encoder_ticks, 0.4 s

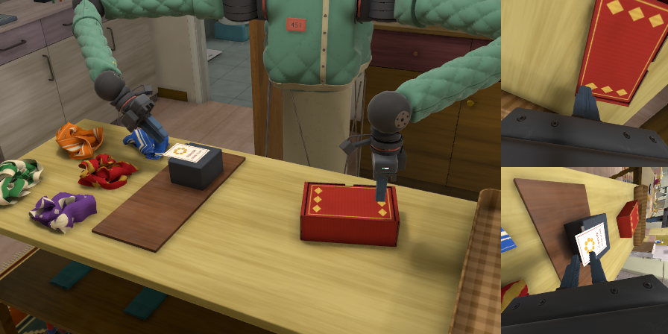R joints 83 88 -98 123 -54 44 -154, 587 -380 120, 19 74 -64, 16 62 77, 19. L joints 97 45 -104 97 -86 80 -36, 821 239 137, 0 0 -100, -100 -5 0, 0. Torso joints 600. Base. Camera 1838 185 825, -83 -20 -52, -21 98 -4
2989,3053,929,3443,1433,2549,294,19,3154,2563,863,3155,1064,2959,1642,0,600,0,0,2048

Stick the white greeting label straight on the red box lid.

2981,3044,926,3441,1429,2538,294,19,3154,2563,864,3156,1065,2960,1641,4,600,0,0,2048
